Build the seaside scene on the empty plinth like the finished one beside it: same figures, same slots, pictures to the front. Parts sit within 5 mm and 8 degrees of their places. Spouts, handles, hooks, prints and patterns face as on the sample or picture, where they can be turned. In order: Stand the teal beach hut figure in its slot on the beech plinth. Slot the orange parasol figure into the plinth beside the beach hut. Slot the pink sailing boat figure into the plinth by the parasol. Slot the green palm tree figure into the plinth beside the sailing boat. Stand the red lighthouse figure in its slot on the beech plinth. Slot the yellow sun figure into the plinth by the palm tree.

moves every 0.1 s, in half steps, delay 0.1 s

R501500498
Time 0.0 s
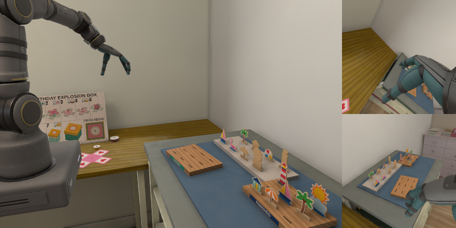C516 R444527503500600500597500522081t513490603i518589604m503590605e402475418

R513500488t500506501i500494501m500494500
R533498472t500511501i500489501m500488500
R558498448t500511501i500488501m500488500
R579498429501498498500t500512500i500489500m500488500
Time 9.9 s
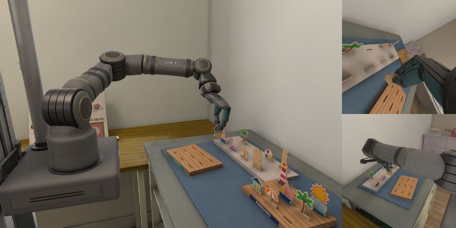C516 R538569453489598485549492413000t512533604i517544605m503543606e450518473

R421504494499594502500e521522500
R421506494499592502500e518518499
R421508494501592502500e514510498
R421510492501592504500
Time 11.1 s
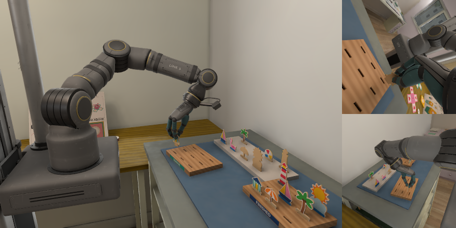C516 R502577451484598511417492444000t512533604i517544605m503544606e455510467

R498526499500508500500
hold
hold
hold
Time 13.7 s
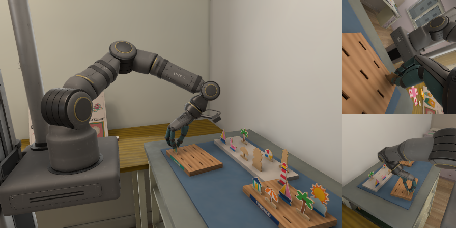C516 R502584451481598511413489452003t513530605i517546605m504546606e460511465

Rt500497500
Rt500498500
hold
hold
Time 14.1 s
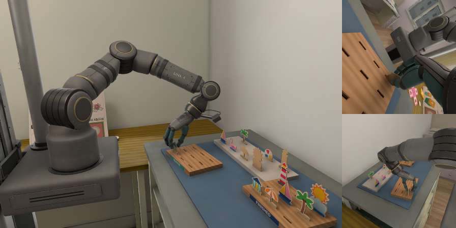C516 R502584451481598511413489452013t512527605i517552605m504553606e460511465

hold
R501490498500496500500
R501472498500492500500
R506458498499480498500
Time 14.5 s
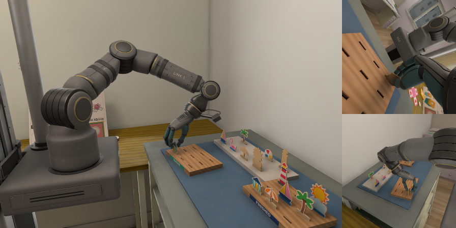C516 R502583451481598511414489450014t513527605i517553605m504553606e460510465

R512458497499468498500
R522464496498452499500
R534470494497438497500
R546474493497426497500
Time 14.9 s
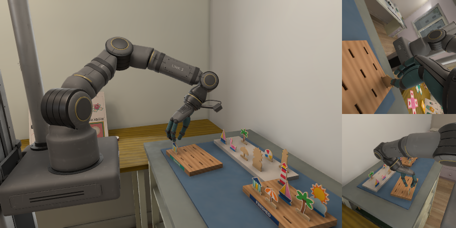C516 R504577450480598506426489434014t513527605i517553605m504553606e458508464

R555478490498418494500
R559482487498414494500
R563486486500410494500
R563488486500410494500e466484504
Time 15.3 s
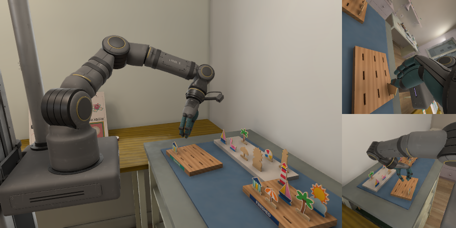C516 R513573448482598496465490407014t513527605i517553605m504553606e455506465

R565492486500410494500
R565494486500410494500
R565496486502410493500
R564496484504410493500
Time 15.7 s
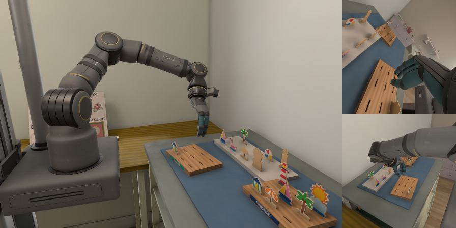C516 R525572446490599489518490402014t513527605i517553605m504553606e449503465

R564498484505410494500
R564500484505410494500
R563502482505410494500
R563502482507410496500
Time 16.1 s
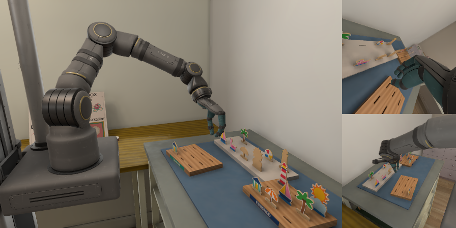C516 R536571444499599488566491425014t513527605i517553605m504553606e446496461

R563504482508410498500
R561506482508412498500
R558510483508418498500
R551510483508426500500
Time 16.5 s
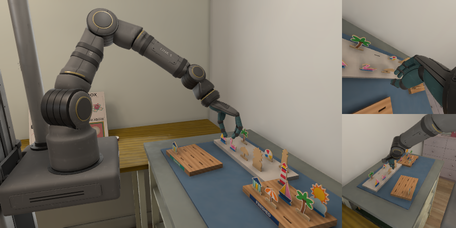C516 R547573441505600492595493469014t513527605i517553605m504553606e450488449

R546510485506436500500
R540508486506444498500
R535512490506448498500e553500389
R527518492506452500500
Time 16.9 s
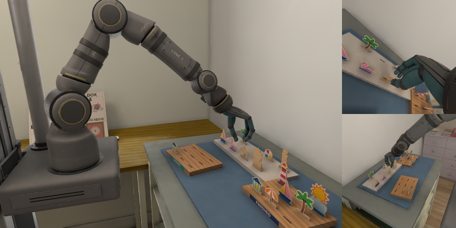C516 R554575439506600497600494507014t513527605i517553605m504553606e462484430

R519518494506458500500
R511510495
R505502496504488499500
hold
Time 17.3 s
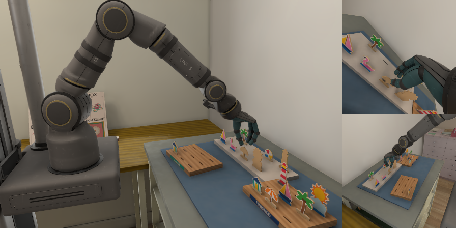C516 R558578438507600501596493529014t513527605i517553605m504553606e469485414

hold
hold
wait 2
R500502500
hold
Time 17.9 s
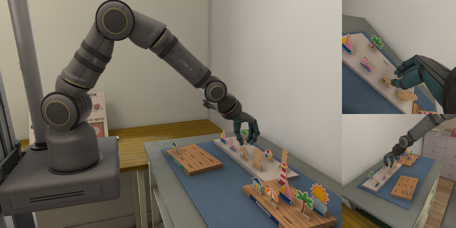C516 R558578438507600501595493529014t513527605i517553605m504553606e469486412

hold
R500500500
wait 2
R500514500
R500528500t500504500i500497500m500496500
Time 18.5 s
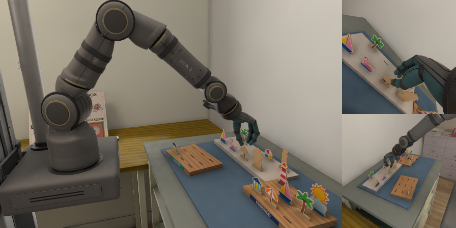C516 R557578439507600501595493529014t513527605i517553605m504553606e469486412

R500536500t500506500i500495500m500494500
R500530500i500495500
R500518500t500506500i500494500m500494499
Rt500505500i500494500m500494499
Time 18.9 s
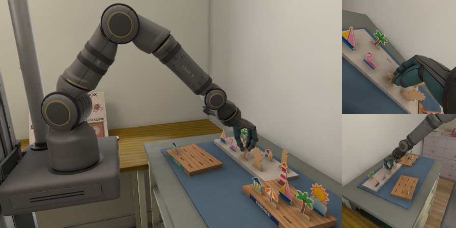C516 R557583439507600501595493529004t513531605i517548606m504548606e472488412

Rt500505500i500494500
Rt500504498i500498498m500499499
Rt501508497i500496498m500499499
Ri500497498
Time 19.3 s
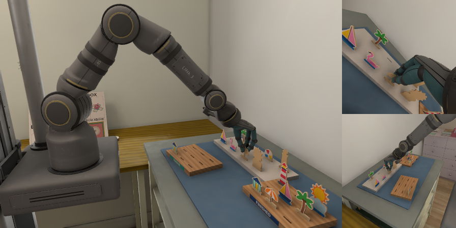C516 R557584439507600501595493529000t512533605i518545606m504545606e472488413

R499494498t501509497i500495498m500496498
R500486500
R502476499
R502466499
